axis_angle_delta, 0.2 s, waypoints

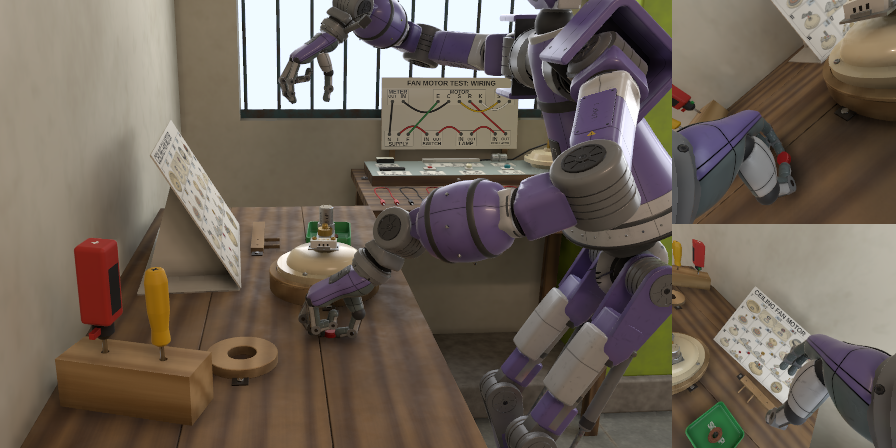R 519 -234 332, 0 0 -100, 97 25 0, 62, tips 15 8 124, 24 85 125, 6 85 125, -10 40 66. L 508 273 -4, 3 -1 -100, -99 15 -3, 5, tips 18 -32 106, 18 -61 108, 6 -43 69, -10 -40 61. Base. Camera 587 1306 509, -8 -95 -29, -100 8 1

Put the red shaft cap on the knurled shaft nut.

right gripper: 6.2; thumb: 0.0 -0.1 0.0; index: 0.0 -0.1 0.0; ring: 0.0 0.0 0.0
left position: 0.0 0.0 0.4; gripper: 0.3; thumb: 0.0 -0.1 0.0; index: 0.0 0.3 -0.1; middle: 0.0 0.0 -0.3; ring: 0.0 -0.1 -0.2
base: 0.0 0.0 0.0
